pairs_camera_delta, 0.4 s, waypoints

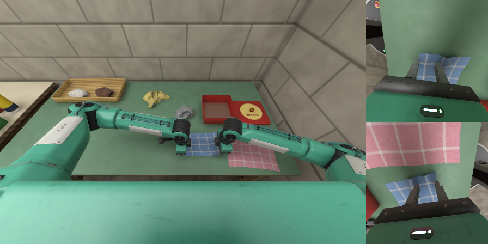R 200 147 669, 0 57 82, 0 82 -57, 41. L -9 153 663, -1 58 81, 1 -81 58, 41. Base. Head 0 54. Camera 660, 0 -58 -81

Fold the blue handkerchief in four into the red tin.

R: position x=+1 y=+4 z=+8 rotation rx=+0.1 ry=+0.0 rz=+0.0 | L: position x=+0 y=+6 z=+6 rotation rx=+0.1 ry=+0.4 rz=-0.3 | base forward=+0 left=-1 turn_left=+0.0
